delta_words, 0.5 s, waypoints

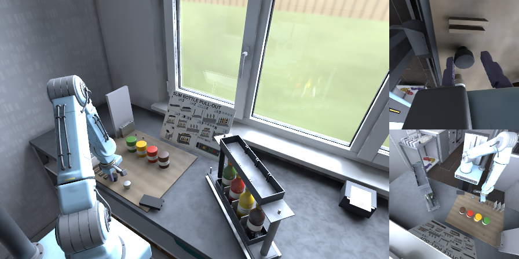R -385 843 761, 0 100 0, 30 0 96, 46. Base. Camera 886, 1 58 81, 100 -1 0

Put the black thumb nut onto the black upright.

R right 0 close 41 B500500500
